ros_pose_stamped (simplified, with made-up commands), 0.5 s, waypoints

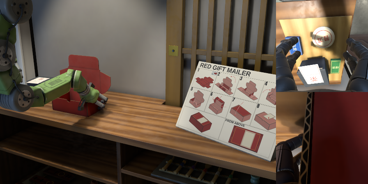R 542 -198 24, 70 0 -71, 0 100 -1, 5, tips 18 -12 129, 18 9 128, -18 9 127, -18 -12 129. L 448 303 123, 0 0 -100, 8 100 0, 105, tips 19 61 147, 18 -60 147, -18 -60 147, -18 60 147. Base. Camera -671 -1086 572, 83 46 -31, 48 -88 -2
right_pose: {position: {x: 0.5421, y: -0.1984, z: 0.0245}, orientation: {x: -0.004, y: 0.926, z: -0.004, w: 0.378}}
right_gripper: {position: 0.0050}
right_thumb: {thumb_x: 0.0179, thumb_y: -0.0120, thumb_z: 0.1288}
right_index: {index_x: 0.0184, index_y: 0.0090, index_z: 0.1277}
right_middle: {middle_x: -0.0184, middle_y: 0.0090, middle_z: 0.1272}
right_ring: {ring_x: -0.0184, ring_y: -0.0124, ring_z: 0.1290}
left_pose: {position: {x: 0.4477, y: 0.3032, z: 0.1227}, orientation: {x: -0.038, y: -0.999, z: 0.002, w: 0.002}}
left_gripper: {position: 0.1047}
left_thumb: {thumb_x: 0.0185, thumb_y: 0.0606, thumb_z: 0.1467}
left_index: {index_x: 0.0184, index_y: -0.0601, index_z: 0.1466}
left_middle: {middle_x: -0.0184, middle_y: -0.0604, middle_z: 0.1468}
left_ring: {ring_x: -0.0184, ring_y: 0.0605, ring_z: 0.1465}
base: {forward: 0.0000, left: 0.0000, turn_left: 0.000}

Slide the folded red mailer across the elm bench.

right_pose: {position: {x: 0.5403, y: -0.2027, z: 0.0246}, orientation: {x: -0.003, y: 0.925, z: -0.003, w: 0.379}}
right_gripper: {position: 0.0000}
right_thumb: {thumb_x: 0.0189, thumb_y: -0.0049, thumb_z: 0.1238}
right_index: {index_x: 0.0184, index_y: -0.0020, index_z: 0.1207}
right_middle: {middle_x: -0.0184, middle_y: -0.0010, middle_z: 0.1212}
right_ring: {ring_x: -0.0184, ring_y: 0.0006, ring_z: 0.1220}
left_pose: {position: {x: 0.4456, y: 0.2985, z: 0.1248}, orientation: {x: -0.038, y: -0.999, z: -0.001, w: 0.001}}
left_gripper: {position: 0.1049}
left_thumb: {thumb_x: 0.0185, thumb_y: 0.0607, thumb_z: 0.1467}
left_index: {index_x: 0.0184, index_y: -0.0600, index_z: 0.1466}
left_middle: {middle_x: -0.0184, middle_y: -0.0600, middle_z: 0.1468}
left_ring: {ring_x: -0.0184, ring_y: 0.0602, ring_z: 0.1471}
base: {forward: 0.0059, left: 0.0128, turn_left: -0.002}
